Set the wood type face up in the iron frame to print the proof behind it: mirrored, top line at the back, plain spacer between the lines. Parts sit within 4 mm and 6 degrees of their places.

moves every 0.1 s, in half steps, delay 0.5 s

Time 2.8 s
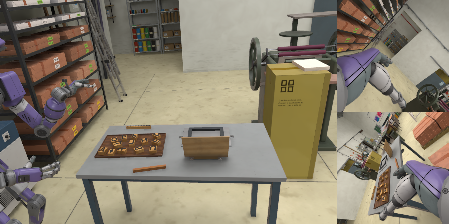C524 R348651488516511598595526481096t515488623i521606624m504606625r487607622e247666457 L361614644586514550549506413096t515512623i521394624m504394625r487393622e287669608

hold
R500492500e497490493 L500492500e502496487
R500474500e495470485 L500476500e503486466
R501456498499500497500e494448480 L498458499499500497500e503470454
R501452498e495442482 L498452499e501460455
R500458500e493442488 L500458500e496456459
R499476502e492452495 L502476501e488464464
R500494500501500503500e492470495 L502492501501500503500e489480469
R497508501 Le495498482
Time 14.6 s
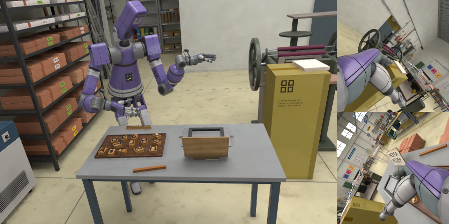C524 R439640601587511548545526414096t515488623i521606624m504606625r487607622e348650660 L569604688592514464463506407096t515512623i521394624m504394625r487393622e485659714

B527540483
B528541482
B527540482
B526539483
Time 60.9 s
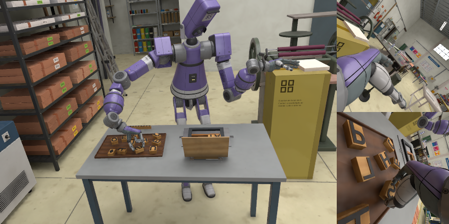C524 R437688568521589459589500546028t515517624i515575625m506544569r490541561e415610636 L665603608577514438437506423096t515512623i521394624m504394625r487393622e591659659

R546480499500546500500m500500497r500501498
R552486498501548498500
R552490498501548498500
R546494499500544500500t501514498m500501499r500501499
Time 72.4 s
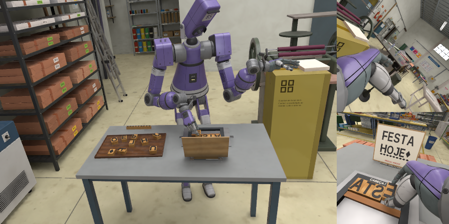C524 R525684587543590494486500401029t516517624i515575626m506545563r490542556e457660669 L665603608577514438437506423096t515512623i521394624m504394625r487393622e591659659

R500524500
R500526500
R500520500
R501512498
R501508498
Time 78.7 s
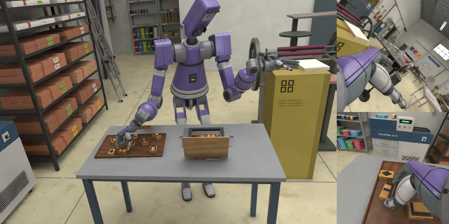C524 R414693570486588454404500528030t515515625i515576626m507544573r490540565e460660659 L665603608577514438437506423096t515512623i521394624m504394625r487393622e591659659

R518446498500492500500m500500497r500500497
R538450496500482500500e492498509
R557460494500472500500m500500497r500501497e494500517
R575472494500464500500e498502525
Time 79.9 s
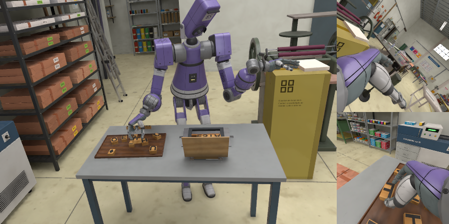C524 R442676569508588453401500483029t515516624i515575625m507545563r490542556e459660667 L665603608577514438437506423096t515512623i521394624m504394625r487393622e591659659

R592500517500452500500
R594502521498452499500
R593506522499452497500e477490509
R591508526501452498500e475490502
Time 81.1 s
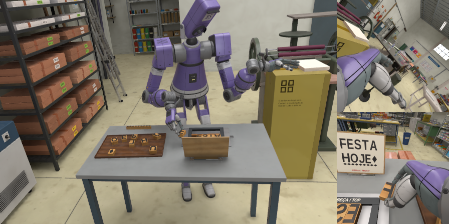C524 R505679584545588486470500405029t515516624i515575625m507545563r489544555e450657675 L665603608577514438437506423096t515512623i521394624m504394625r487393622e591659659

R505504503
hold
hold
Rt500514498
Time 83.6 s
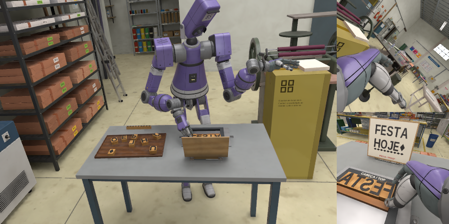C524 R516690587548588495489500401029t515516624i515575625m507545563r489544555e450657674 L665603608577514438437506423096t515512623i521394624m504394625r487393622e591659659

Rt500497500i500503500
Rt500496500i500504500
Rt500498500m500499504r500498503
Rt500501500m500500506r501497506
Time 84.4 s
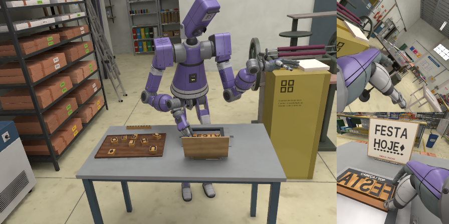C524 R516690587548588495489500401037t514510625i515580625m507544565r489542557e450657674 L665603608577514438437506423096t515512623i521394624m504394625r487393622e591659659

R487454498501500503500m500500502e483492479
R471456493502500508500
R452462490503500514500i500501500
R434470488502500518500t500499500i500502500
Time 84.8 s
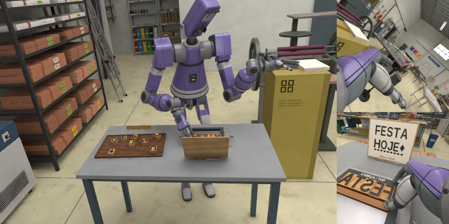C524 R516687587548588495489500401035t514512625i515581625m507543573r490540565e450657674 L665603608577514438437506423096t515512623i521394624m504394625r487393622e591659659

R417476484503500521500
R408484480502500523500
R406490479504500524500
R402492479502500525500
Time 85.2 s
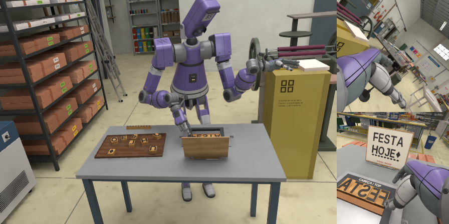C524 R509679586543590495489500401035t514512625i515581625m507544574r490540566e444655669 L665603608577514438437506423096t515512623i521394624m504394625r487393622e591659659

R401494481502500525500
R401498481504502527500
R403498480502502525500t501499500e456454490
R403498480502500525500
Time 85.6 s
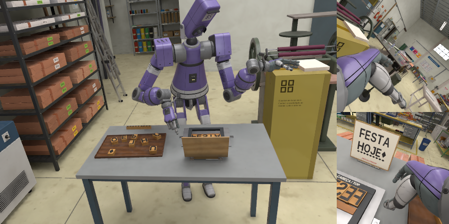C524 R487675582525597497489500401037t514511625i515582625m507544574r490540566e433648666 L665603608577514438437506423096t515512623i521394624m504394625r487393622e591659659

R402500482502500525500
R402500482502502525500
R403500480502502525500
R403502480504500527500
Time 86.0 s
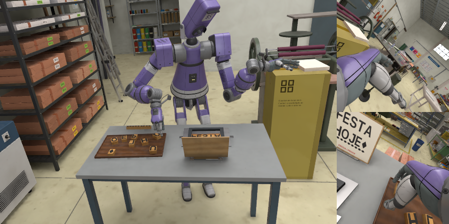C524 R465675578507600499488500401037t515511625i515582625m507544574r490540566e423638664 L665604608577514438437506423096t515512623i521394624m504394625r487393622e591659659

R403506480504500527500
R405510481502500525500
R402514482502502525500
R405520481504502524500
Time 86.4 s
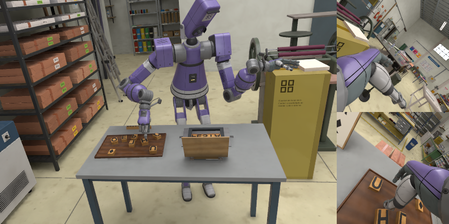C524 R443675573488599502487500401038t515511625i515582625m507544574r490540566e416629663 L665603608577514438437506423096t515512623i521394624m504394625r487393622e591659659

R408526480504500524500
R414530482502500523500
R425534487501500520500
R440536490501500517500
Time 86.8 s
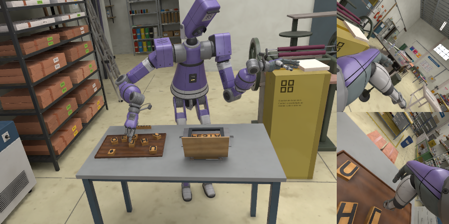C524 R424677570472596504487500401038t515511625i515582625m507544574r490540566e413624662 L665603608577514438437506423096t515512623i521394624m504394625r487393622e591659659

R461532491500500512500
R477524495500500507500
hold
hold
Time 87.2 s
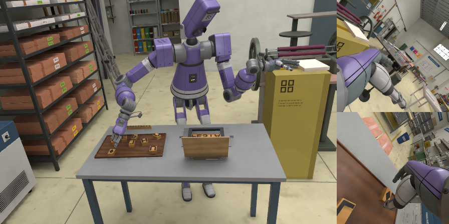C524 R405683566457590506487501401038t515511625i515582625m507544574r490540566e413624659 L665603608577514438437506423096t515512623i521394624m504394625r487393622e591659659

hold
hold
R499512502
R499522502
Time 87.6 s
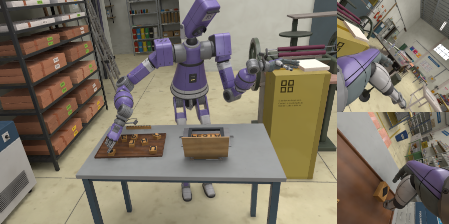C524 R399687565451587507487500401038t515511625i515582625m507544574r490540566e415626658 L665603608577514438437506423096t515512623i521394624m504394625r487393622e591659659

R501524503499502497500
R500518500t500502500i501497500
R500512500500500500500t500505500i501495500
R500506500i500495500
Rt500504500i500495500
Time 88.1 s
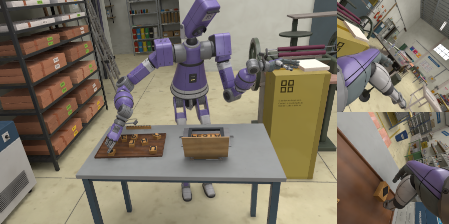C524 R399690565451587507487500401038t515511625i515582625m507544574r490540566e415628658 L665603608577514438437506423096t515512623i521394624m504394625r487393622e591659659

R500502500t500504500i500495500
Rt500499500i500499500
Rt500505499i500496499
Rt501510499i501491499m500500497r500500498
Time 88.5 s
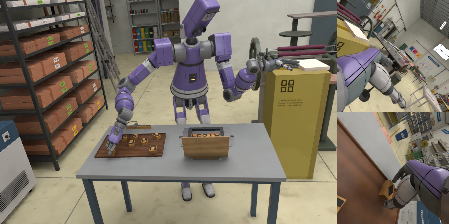C524 R399692565452587507486500401032t515514625i515578625m507544574r490540566e417629658 L665603608577514438437506423096t515512623i521394624m504394625r487393622e591659659

Rt501513498i501488498r500500497
R500498500m500500497
R500484500t501514498i502487498m500500497r500500497
R500466500m500500497r500500497
R508452503500496500500m500500497e478464505
R516446505500490500500i501487498m500500497r500500497
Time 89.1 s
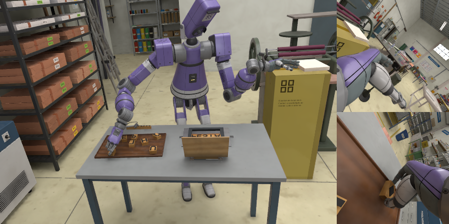C524 R399693565452587507486500401028t515516624i515575625m507544571r490540563e417629658 L665603608577514438437506423096t515512623i521394624m504394625r487393622e591659659

R532450509500480500500
R551460514500472500500m500500497r500501497
R567470518500462500500
R577480521501456498500
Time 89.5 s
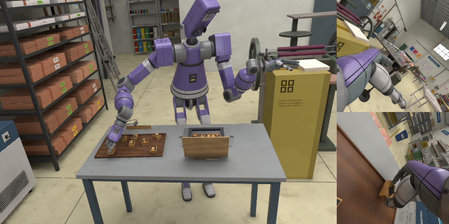C524 R400685566452587506488500401028t515517624i516575625m507544568r490540560e414625659 L665603608577514438437506423096t515512623i521394624m504394625r487393622e591659659

R583486523501452498500m500501498r500501499
R585492524500450500500
R586494525500450500500
R585496524500450500500r500502499
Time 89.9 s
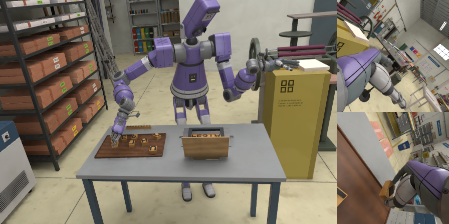C524 R412677569451587494512500401028t515517624i516575625m507544564r490541557e408615663 L665603608577514438437506423096t515512623i521394624m504394625r487393622e591659659

R586498522501448498500
R584500521501450498500
R583500523500450500500
R581500522500450500500
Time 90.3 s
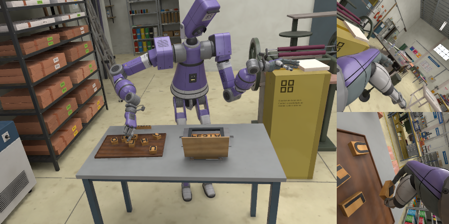C524 R430675573457587477547500412029t515517624i516575625m507545563r490542556e405606666 L665603608577514438437506423096t515512623i521394624m504394625r487393622e591659659

R581502522501450498500
R581500519501450498500
R581498519501450498500
R584498521501450498500
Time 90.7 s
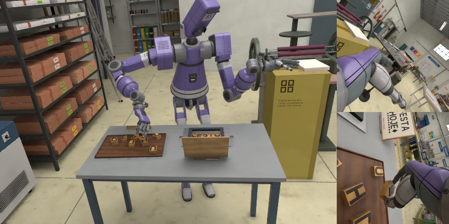C524 R449675578468587463576500435029t515517624i516575625m507545563r490544555e404599663 L665603608577514438437506423096t515512623i521394624m504394625r487393622e591659659

R580500521500450500500
R581500519500450500500
R583500519498448499500
R582500520500448500500
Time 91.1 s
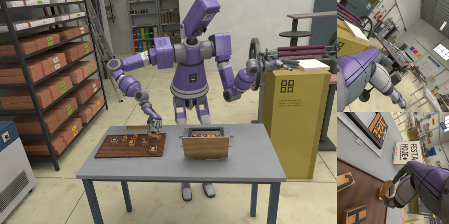C524 R465675581482587455593500464029t515517624i516575625m507545563r490544555e404598657 L665603608577514438437506423096t515512623i521394624m504394625r487393622e591659659

R581500519500450500500
R582500517501450498500
R582500517501450498500
R583498519500448500500
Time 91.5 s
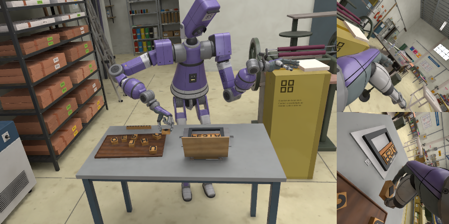C524 R483675585500587451600500500029t515517624i516575625m507545563r490544555e407608653 L665603608577514438437506423096t515512623i521394624m504394625r487393622e591659659

R582498517500450500500
R584500517500450500500
R583502516500450500500
R584504517500450500500
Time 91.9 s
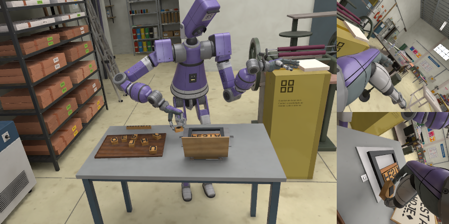C524 R504675590520587456591500541029t515517624i516575625m507545563r490544555e415621646 L665603608577514438437506423096t515512623i521394624m504394625r487393622e591659659

R583508516500450500500
R584512514500450500500
R584514514500452500500
R581518515500452500500
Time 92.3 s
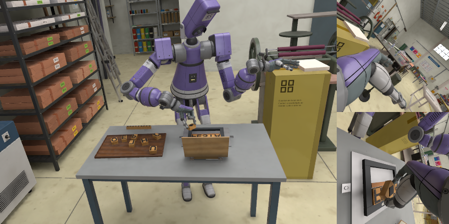C524 R520675594534587464573500569029t515517624i516575625m507545563r490544555e429631634 L665603608577514438437506423096t515512623i521394624m504394625r487393622e591659659

R572524514500458500500
R562526512500464500500
R545524508500474500500
R530520505499482502500
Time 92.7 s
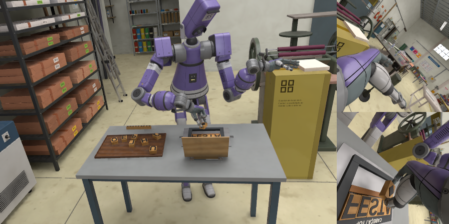C524 R539677597545587479543500590029t515517624i516575625m507545563r490544555e448637622 L665603608577514438437506423096t515512623i521394624m504394625r487393622e591659659

R515512503t502513498
R504504501
hold
hold
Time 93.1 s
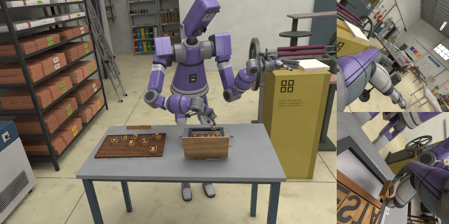C524 R552682600549587492517499599029t515517624i516575625m507545563r490544555e465639615 L665603608577514438437506423096t515512623i521394624m504394625r487393622e591659659

R502512501
R503526499499498497500
R502528501
R500524500
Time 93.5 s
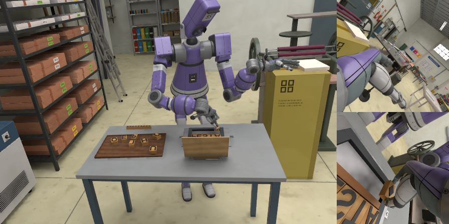C524 R554684601548587494513500599029t516517624i515575625m507545563r490544555e468639615 L665603608577514438437506423096t515512623i521394624m504394625r487393622e591659659

R501516498
R503508495
R503502492
R502500494
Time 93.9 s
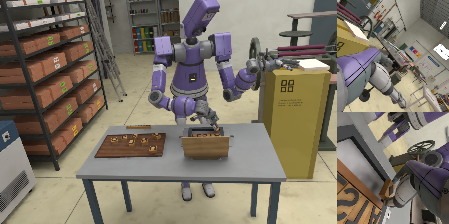C524 R555689601549587494512500599029t516517624i515575625m507545563r490544555e469640616 L665603608577514438437506423096t515512623i521394624m504394625r487393622e591659659

R502500494
R502500494t500510499i500490499
R501502496t500503500i500497500
Rt500499500i501500500
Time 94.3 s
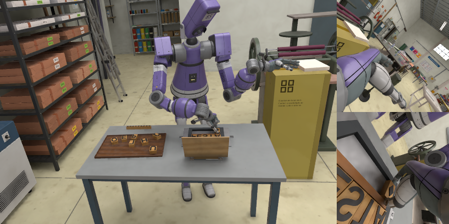C524 R555691600549587494512500599029t516517624i515575625m507545563r490544555e471640616 L665603608577514438437506423096t515512623i521394624m504394625r487393622e591659659

R500502500i501501500
R501502503t500498500i500501500
Rt501497500i500502500
Rt501496500i500503500
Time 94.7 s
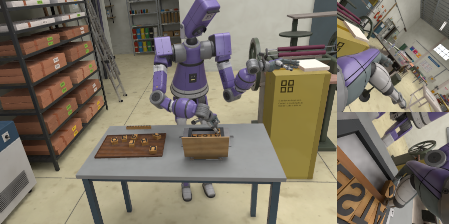C524 R555691599549587494512500599029t516517624i515577626m507545563r490544555e471640615 L665603608577514438437506423096t515512623i521394624m504394625r487393622e591659659

Rt501496500i500502500
Rt501496500
R500498500t501496500
R500486500502500501500
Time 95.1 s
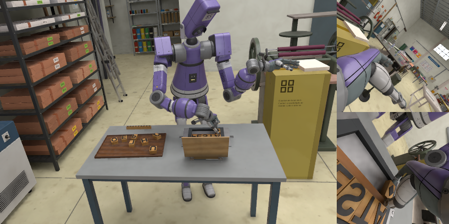C524 R555691599549587494512500599032t516515624i515579626m507545563r490544555e471640616 L665603608577514438437506423096t515512623i521394624m504394625r487393622e591659659

R498472499t501496500
R494458498502504501500t501497500
R486452500501508503500t500500501m500499503r500499502
R470456502501518506500t499502500i500501500m500499507r500499505
R456464505502526508500t499501500i500503500m500498507r500499505e439488506
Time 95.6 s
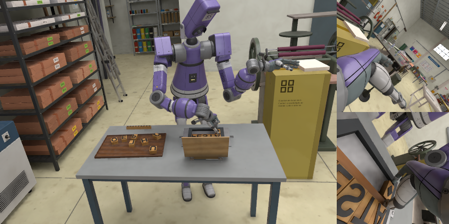C524 R555690600549587494512500599036t516512624i515580626m507545563r490544555e471640615 L665603608577514438437506423096t515512623i521394624m504394625r487393622e591659659

R442472505504536512500t499500500m500500506r500499505
R433480504506540513500m500500505r500499505
R426488504506544513500t499500500r500499504
R424492503508544513500r500499503
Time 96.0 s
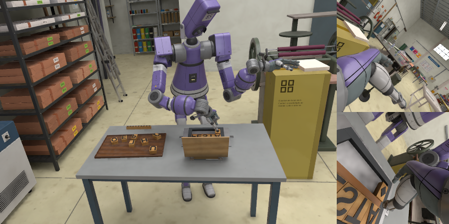C524 R552680599547588491519500598037t517510625i515580626m507544566r490543558e465638615 L665603608577514438437506423096t515512623i521394624m504394625r487393622e591659659

R424494503508546513500r500499502
R426496504510546514500
R424496503511546512500
R422498502512546510500
